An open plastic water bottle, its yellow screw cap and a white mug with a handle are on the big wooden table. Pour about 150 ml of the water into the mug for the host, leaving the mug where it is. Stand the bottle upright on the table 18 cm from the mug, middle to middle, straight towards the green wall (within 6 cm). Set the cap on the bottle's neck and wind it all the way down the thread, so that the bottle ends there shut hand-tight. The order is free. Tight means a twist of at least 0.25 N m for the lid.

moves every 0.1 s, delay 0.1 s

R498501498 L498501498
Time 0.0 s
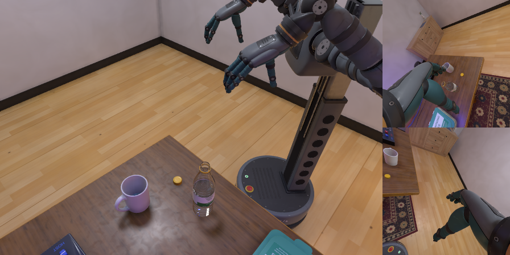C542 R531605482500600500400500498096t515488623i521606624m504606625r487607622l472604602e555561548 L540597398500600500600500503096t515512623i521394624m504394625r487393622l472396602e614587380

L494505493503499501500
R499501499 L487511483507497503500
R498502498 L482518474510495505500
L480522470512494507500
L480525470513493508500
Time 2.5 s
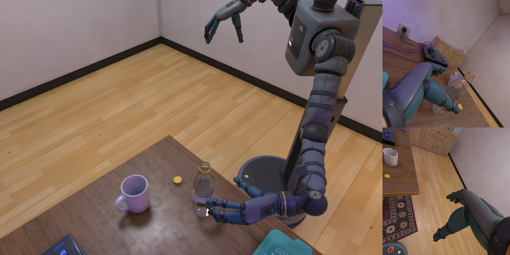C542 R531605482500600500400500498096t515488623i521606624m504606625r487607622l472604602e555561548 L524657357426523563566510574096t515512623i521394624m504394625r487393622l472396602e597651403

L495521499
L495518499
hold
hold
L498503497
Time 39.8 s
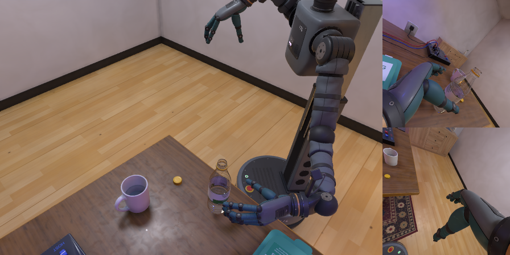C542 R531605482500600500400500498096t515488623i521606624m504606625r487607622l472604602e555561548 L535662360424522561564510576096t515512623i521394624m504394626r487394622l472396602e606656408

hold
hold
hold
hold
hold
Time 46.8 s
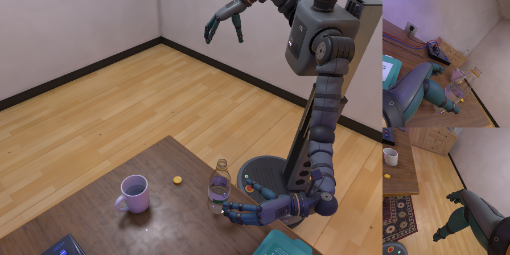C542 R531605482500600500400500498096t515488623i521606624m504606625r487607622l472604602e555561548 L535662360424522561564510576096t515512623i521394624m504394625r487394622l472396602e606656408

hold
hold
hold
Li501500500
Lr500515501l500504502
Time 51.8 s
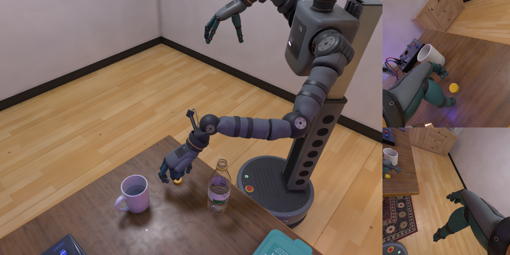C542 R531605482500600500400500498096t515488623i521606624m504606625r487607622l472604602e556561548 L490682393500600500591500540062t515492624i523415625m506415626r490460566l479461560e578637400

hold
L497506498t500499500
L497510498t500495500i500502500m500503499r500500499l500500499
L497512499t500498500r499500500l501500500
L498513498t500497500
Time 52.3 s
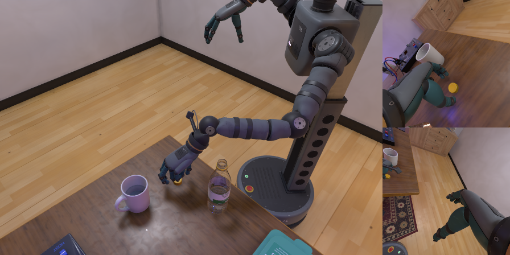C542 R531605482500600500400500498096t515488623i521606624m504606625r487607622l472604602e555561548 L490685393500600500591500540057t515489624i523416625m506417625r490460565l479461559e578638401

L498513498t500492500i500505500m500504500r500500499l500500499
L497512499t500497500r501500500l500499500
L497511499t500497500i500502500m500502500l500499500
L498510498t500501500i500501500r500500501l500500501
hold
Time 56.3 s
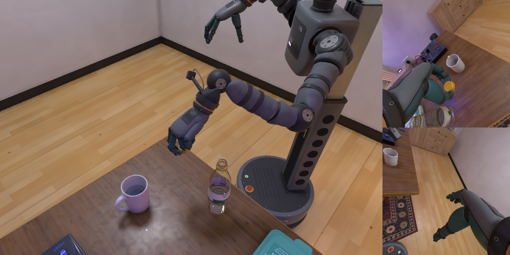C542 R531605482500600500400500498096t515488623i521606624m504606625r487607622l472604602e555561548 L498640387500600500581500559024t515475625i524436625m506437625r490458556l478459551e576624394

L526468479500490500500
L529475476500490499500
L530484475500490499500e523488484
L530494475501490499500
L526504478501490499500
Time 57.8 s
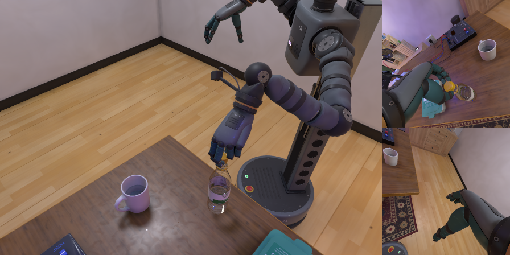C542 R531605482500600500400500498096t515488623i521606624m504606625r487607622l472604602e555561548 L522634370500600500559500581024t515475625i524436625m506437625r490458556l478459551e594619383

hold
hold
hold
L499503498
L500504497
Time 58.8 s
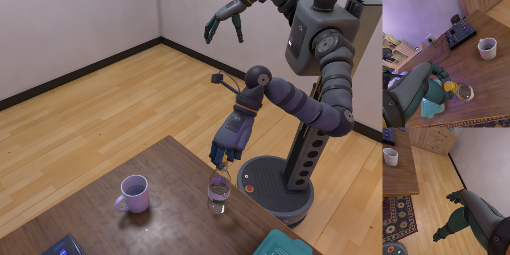C542 R531605482500600500400500498096t515488623i521606624m504606625r487607622l472604602e555561548 L523636370499600500559500581024t515475625i524436625m506437625r490458556l478459551e596619383

L498505498
L497505498
L497506498
L498506499
L498505499
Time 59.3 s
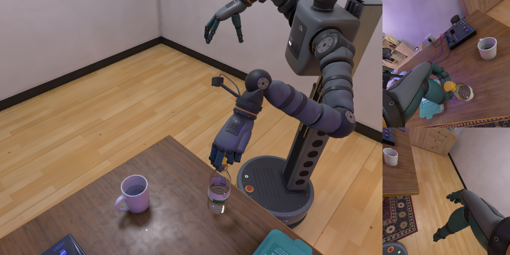C542 R531605482500600500400500498096t515488623i521606624m504606625r487607622l472604602e555561548 L523638370499600500559500580024t515475625i524436625m506437625r490458556l478459551e597620383

L497505498
L498502498
L498501499
hold
hold
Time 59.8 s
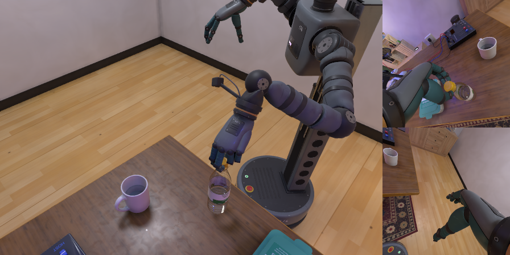C542 R531605482500600500400500498096t515488623i521606624m504606625r487607622l472604602e555561548 L523638370499600500559500581024t515475625i524436625m506437625r490458556l478459551e597620383

hold
hold
L497502498500510500500
L496502498500522500500
L496503499500531500500
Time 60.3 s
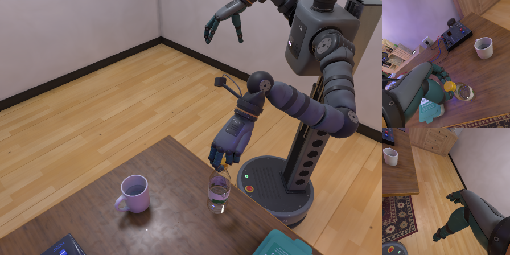C542 R531605483500600500400500498096t515488623i521606624m504606625r487607622l472604602e555561548 L523638370499600500572500570024t515475625i524436625m506437625r490458556l478459551e600619382

L496503499500537500500
L496502499500540499500e510502499
L495503498500541500500
L494503498500541500500
L496502498500540500500
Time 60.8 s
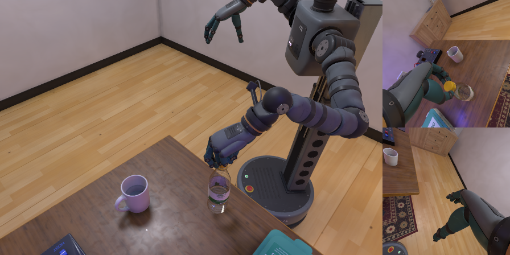C542 R531605482500600500400500498096t515488623i521606624m504606625r487607622l472604602e555561548 L522639370500600500600500502024t515475625i524436625m506437625r490458556l478459551e602618381

L496503498500539500500
L496503497500539500500
L497503496499538500500
L497504496499537500500
L497503496500525500500
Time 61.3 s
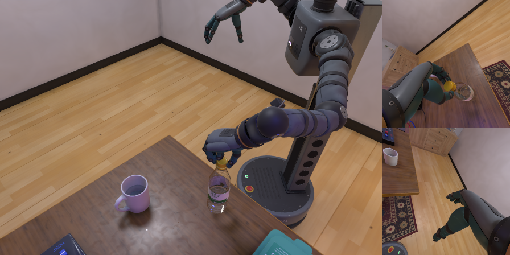C542 R531605482499600500400499498096t515488623i521606624m504606625r487607622l472604602e555561548 L522639370499600500575500434024t515475625i524436625m506437625r490458556l478459551e585614385

L496503495500510500500
L497503494
hold
Lt502484496i499508498r500499500l500499500
Lt501493499i499503499m500503499
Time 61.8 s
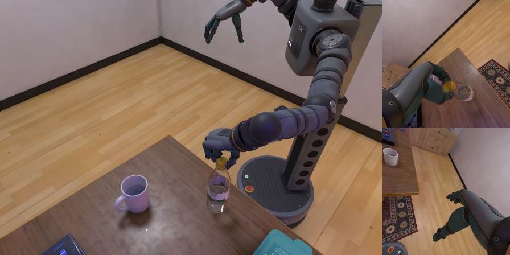C542 R532605482499600500400499498096t515488623i521606624m504606625r487607622l472604602e555561548 L522639371498600500569501427024t515475625i524436625m506437625r490458556l478459551e582612386

Lt500501500i500499500m500499500r500501500l500501500
Lt500501500i500499500m500499500r500501500l500501500
Lt500502500i500498500m500498500
Lt500502500i500498500m500498500
Lt500504500i500495500m500495500
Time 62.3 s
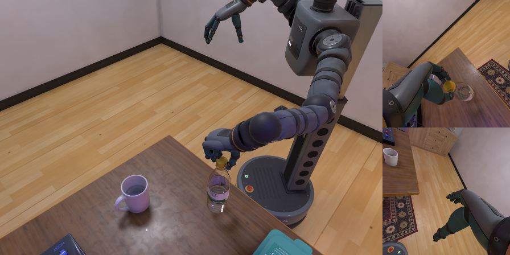C542 R531605482500600500400500498096t515488623i521606624m504606625r487607622l472604602e555561548 L522639370499600500569501427029t515478625i524433625m506434625r490458556l478459551e582612386

Lt500508500i500490500m500488500r500502503l501502502
Lt500506500i500491500r500501506l501501505
Lr500501505
Lr500500503l500500503
Lr500500502l500500502
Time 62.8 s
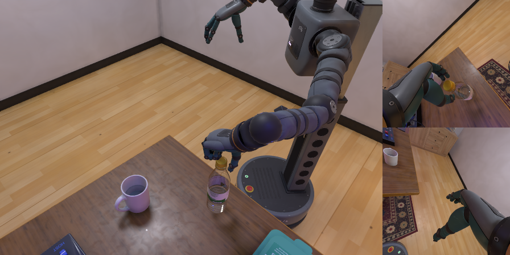C542 R531605482500600500400500498096t515488623i521606624m504606625r487607622l472604602e555561548 L522639370499600500569500428047t515484625i524423625m506422625r490460562l478460556e582612386

Lr500500502
Lr500500502l500500502
Lt500499500r500500502
Lr500500502l500500502
Lr500500502l501500501
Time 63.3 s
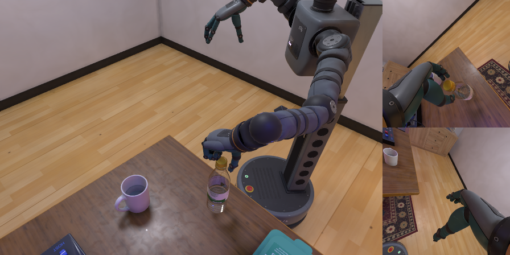C542 R531605482500600500400500498096t515488623i521606624m504606625r487607622l472604602e555561548 L522639370499600499569500428047t515484625i524423625m506422625r490460565l478461558e582612386

Ll501500501
hold
hold
L497501496
hold
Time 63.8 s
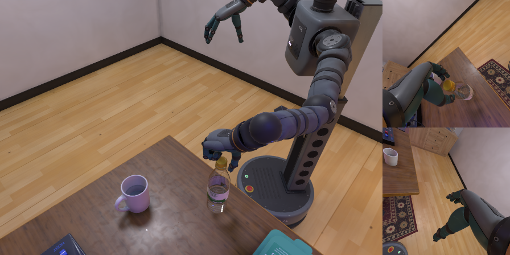C542 R531605482500600500400500498096t515488623i521606624m504606625r487607622l472604602e555561548 L522639370499600499569500428047t515484625i524423625m506422625r490460566l479461559e583612386

hold
hold
Lt500502500i500497501m500499500
Lt500509501i499489502m500493501r500502508l500500502
Lt500519500i498479500m499483501r498493535l501503519
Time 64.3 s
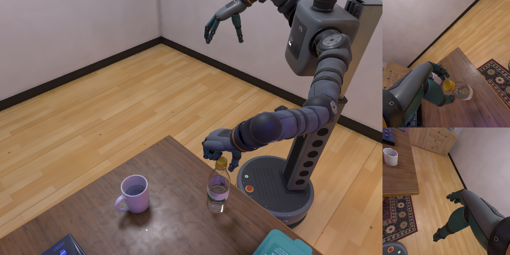C542 R531605482500600500400500498096t515488623i521606624m504606625r487607622l472604602e555561548 L522639370499600499569500428053t515487625i524418627m506420626r490461568l479461560e583612386

Lt500524498i497478498m498477500r496462553l498484543
Lt500519497i498486498m498480499r496437543l493449543
Li499492498m499488499r497443519l490437522
Lt500504499r502472502l495457502
Lr502488498l499479493
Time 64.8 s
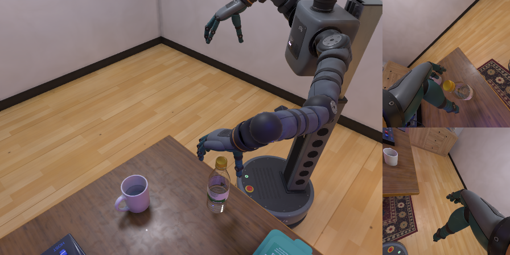C542 R531605482500600500400500498096t515488623i521606624m504606625r487607622l472604602e555561548 L522639370499600499569500428096t515512623i521396625m504394626r486398623l471403606e583612386

Lr501495499
hold
hold
hold
hold
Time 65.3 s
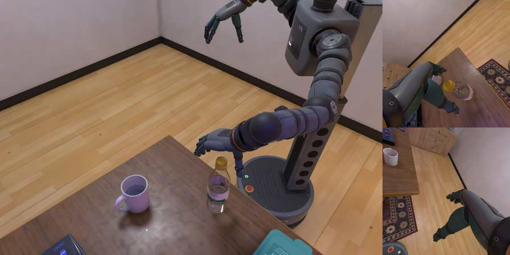C542 R531605482500600500400500498096t515488623i521606624m504606625r487607622l472604602e555561548 L522639370499600499569500428096t515512623i521397625m504394625r487393622l472398603e583612386

hold
hold
L498494494502498500500
L499487493505496500500
L500486491508493501500
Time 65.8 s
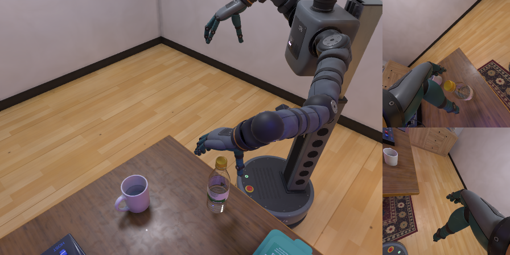C542 R531605482500600500400500498096t515488623i521606624m504606625r487607622l472604602e555561548 L523636370499600503571503430096t515512623i521397625m504394625r487393622l472397603e582611386

L501488489511490501500
L502489488513489501500
L502491488513488501500
L503492487513488501500
L504494487513488501500
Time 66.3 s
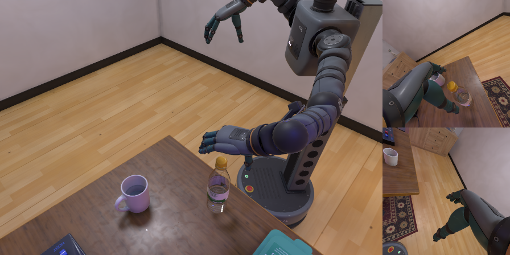C542 R531605482500600500400500498096t515488623i521606624m504606625r487607622l472604602e555561548 L526629367493597525584519449096t515512623i521397625m504394625r487393622l472397603e585609384

L503497487513488501500
L504499486513488501500
L504501486513489502500
L504502486513489502500
L503504487513489501500
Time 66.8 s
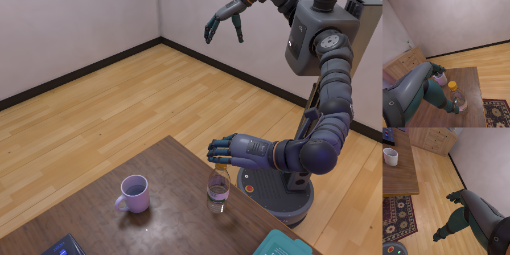C542 R531605482500600500400500498096t515488623i521606624m504606625r487607622l472604602e555561548 L530628364484588544591531473096t515512623i521396625m504394625r487393622l472397603e592611382

L503506487513489501500
L503508487513488501500
L503510488513489501500
L503512489513489501500
L503514490513489501500
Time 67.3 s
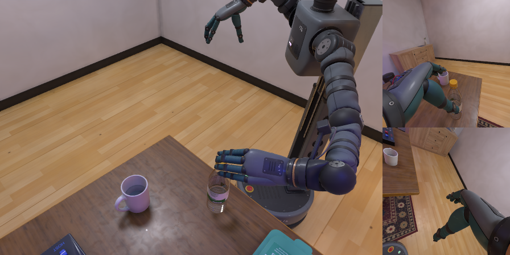C542 R531605482500600500400500498096t515488623i521606624m504606625r487607622l472604602e555561548 L534631362470574560593536502096t515512623i521396625m504394625r487393622l472397603e601619382

L503516491513489500500
L503517492514489500500
L502519493514489501500
L502520495513489501500
L502520496513489501500
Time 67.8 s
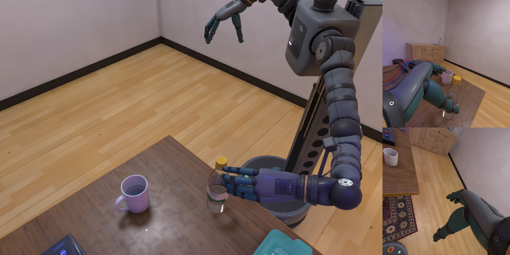C542 R531605482500600500400500498096t515488623i521606624m504606625r487607622l472604602e555561548 L536638359454557569589533532096t515512623i521396625m504394625r487393622l472397603e607631386

L501520496513489501500
L500521497513489501500
L500522498513489501500
L499522499513488501500
L498522499513488501500
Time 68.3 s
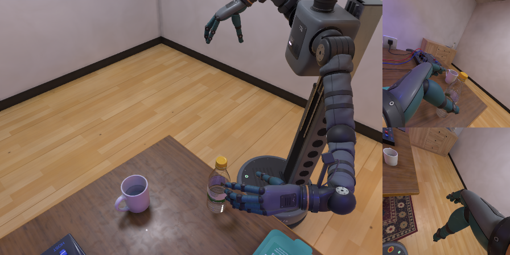C542 R531605482500600500400500498096t515488623i521606624m504606625r487607622l472604602e555561548 L537649359436536568576522561096t515512623i521396625m504394625r487393622l472397603e613647397

L497521500512489502500
L497520500511490502500e513517522
L497518500510492501500e512514520
L496517501509493500500
L494519501505496500500
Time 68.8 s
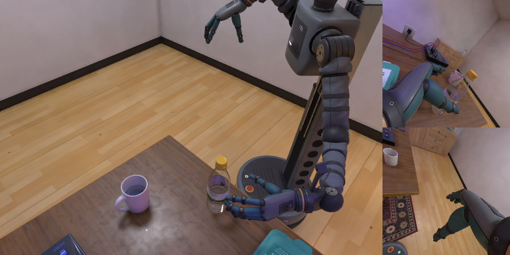C542 R531605482500600500400500498096t515488623i521606624m504606625r487607622l472604602e555561548 L536657360423521560563509577096t515512623i521396625m504394625r487393622l472397603e616655406

L494519502
L495513501
L497506499500500500500
hold
hold
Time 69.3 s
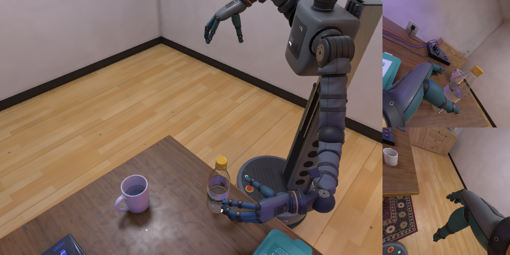C542 R531605482500600500400500498096t515488623i521606624m504606625r487607622l472604602e555561548 L534662362423520560562509578096t515512623i521396625m504394625r487393622l472397603e614656407

hold
hold
L498503497
L498504497
hold
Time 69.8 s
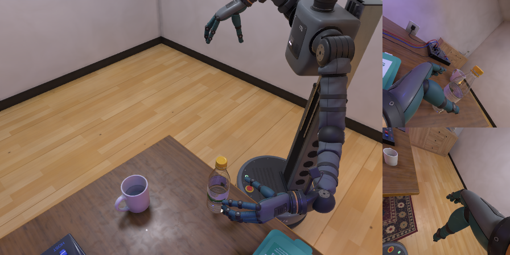C542 R531605482500600500400500498096t515488623i521606624m504606625r487607622l472604602e555561548 L534662361423520560563509578096t515512623i521396625m504394625r487393622l472397603e614656407

hold
hold
hold
hold
hold
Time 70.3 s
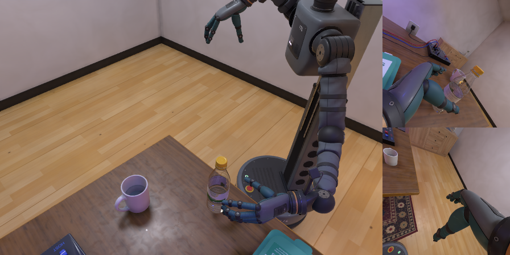C542 R531605482500600500400500498096t515488623i521606624m504606625r487607622l472604602e555561548 L534662361423520560563509578096t515512623i521396625m504394625r487393622l472397603e614656407

hold
hold
hold
hold
hold
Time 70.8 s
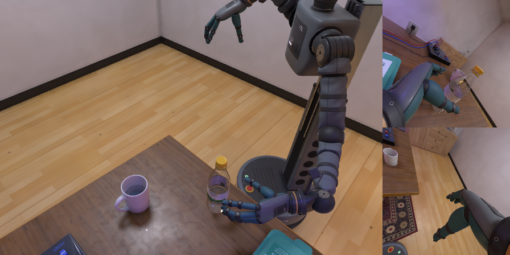C542 R531605482500600500400500498096t515488623i521606624m504606625r487607622l472604602e555561548 L534662361423521560563509578096t515512623i521396625m504394625r487393622l472397603e614656407

hold
hold
hold
hold
hold
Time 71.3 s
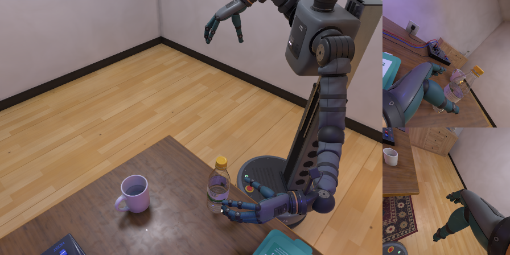C542 R531605482500600500400500498096t515488623i521606624m504606625r487607622l472604602e555561548 L534662361423521560563509578096t515512623i521396625m504394625r487393622l472397603e614656407

hold
hold
hold
hold
hold
